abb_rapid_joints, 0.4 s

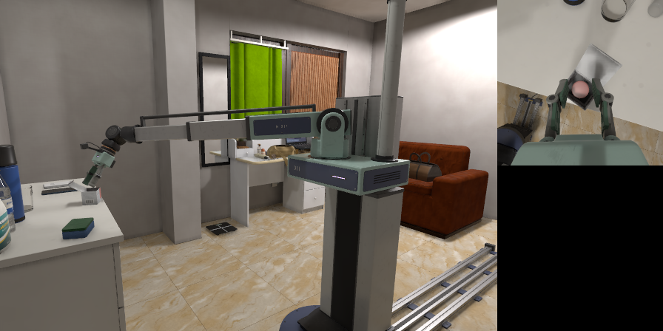R joints 43 86 225 217 32 -71 112, 832 -574 938, 55 18 -82, 32 -95 0, 41. Torso joints 691. Base. Camera 923 765 1212, -54 -82 -17, -84 55 0
MoveAbsJ [43.1,86.3,224.9,217.5,32.4,-71.0,111.8], vmax, fine, tool0;
g_MoveTo 41.3;
Set_torso [691.5];
Set_base [0.0,0.0,0.0];

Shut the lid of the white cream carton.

MoveAbsJ [42.8,88.5,228.9,221.6,32.0,-72.7,113.2], vmax, fine, tool0;
